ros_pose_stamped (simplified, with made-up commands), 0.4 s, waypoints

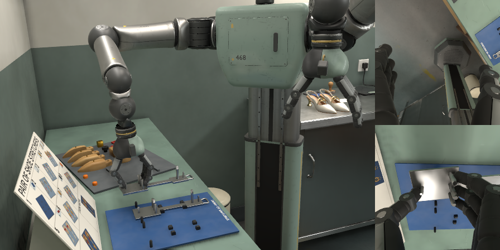R 497 -276 953, -4 4 -100, -78 63 5, 48, tips 0 -34 145, 23 32 147, 0 33 147, -23 31 147. L 498 255 1207, 0 0 -100, 0 -100 0, 126, tips 0 76 145, 23 -74 147, 0 -74 147, -23 -74 147. Base. Camera 1325 354 1429, -85 -45 -29, -45 89 -4
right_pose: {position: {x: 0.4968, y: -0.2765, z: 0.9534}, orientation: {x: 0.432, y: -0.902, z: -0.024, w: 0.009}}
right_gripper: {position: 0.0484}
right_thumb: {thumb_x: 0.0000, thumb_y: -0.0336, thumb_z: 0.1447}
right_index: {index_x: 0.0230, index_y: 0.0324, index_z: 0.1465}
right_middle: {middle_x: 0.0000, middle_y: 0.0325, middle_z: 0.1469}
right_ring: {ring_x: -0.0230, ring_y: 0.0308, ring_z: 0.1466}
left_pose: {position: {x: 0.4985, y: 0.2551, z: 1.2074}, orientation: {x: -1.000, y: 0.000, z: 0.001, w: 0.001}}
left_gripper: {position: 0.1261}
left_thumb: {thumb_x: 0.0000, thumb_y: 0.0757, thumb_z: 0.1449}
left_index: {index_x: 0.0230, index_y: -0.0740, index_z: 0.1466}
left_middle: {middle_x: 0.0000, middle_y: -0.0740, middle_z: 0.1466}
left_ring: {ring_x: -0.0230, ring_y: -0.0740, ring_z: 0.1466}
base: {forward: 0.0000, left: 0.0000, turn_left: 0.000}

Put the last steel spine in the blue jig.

right_pose: {position: {x: 0.5881, y: -0.1511, z: 0.9420}, orientation: {x: 0.391, y: -0.920, z: -0.028, w: 0.007}}
right_gripper: {position: 0.0339}
right_thumb: {thumb_x: 0.0000, thumb_y: -0.0055, thumb_z: 0.1354}
right_index: {index_x: 0.0230, index_y: 0.0164, index_z: 0.1426}
right_middle: {middle_x: 0.0000, middle_y: 0.0167, middle_z: 0.1430}
right_ring: {ring_x: -0.0230, ring_y: 0.0172, ring_z: 0.1427}
left_pose: {position: {x: 0.4985, y: 0.2561, z: 1.2072}, orientation: {x: -1.000, y: 0.000, z: 0.000, w: 0.000}}
base: {forward: 0.0001, left: 0.0001, turn_left: 0.000}
